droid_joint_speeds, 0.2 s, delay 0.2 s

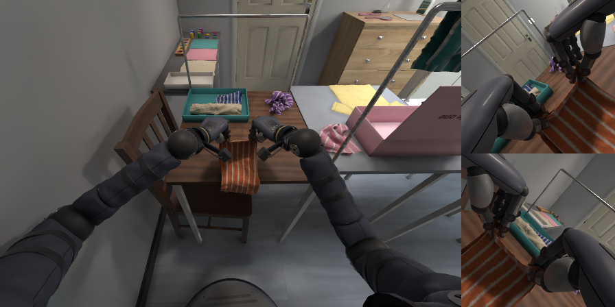R joints 23 22 -20 116 26 -63 8, 588 -118 914, 42 20 -88, 80 37 47, 0, tips 15 38 126, 23 51 126, 4 52 127, -13 47 122, -27 49 109. L joints 47 24 -56 108 19 -56 38, 592 -20 913, 40 -25 -88, -75 46 -47, 0, tips 16 -38 125, 23 -50 126, 4 -49 126, -13 -46 121, -28 -49 109. Torso joints 637. Base. Head -4 48. Camera 129 -6 1347, 67 -5 -74, -7 -100 0

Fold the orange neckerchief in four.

[-0.28, -0.01, 0.02, 0.01, -0.15, 0.37, -0.02, 1.00, 0.000, 0.000, 0.000, 0.000, 0.000, 0.000, 0.000, 0.000, 0.000, 0.000, 0.000, 0.000, 0.000, 0.000, 0.000, -0.26, 0.02, 0.02, 0.02, -0.36, 0.22, 0.11, 1.00, 0.000, 0.000, 0.000, 0.000, 0.000, 0.000, 0.000, 0.000, 0.000, 0.000, 0.000, 0.000, 0.000, 0.000, 0.000, 0.000, 0.000, 0.000, 0.00, 0.00, 0.00]
